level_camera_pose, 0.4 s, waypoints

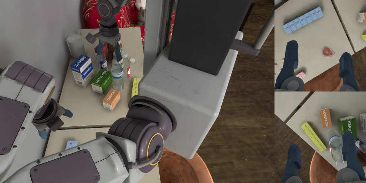R -107 457 578, -9 99 -12, -91 -3 41, 72. L -233 469 278, -8 97 22, 68 -11 73, 72. Base. Camera 1536, 0 76 65, 100 0 0
R473614394491599488409497541072 L442617319492597522568489573072 B500500500

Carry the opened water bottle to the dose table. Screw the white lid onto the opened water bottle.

R479620421493599491408490462072 L447629341501588548585475546072
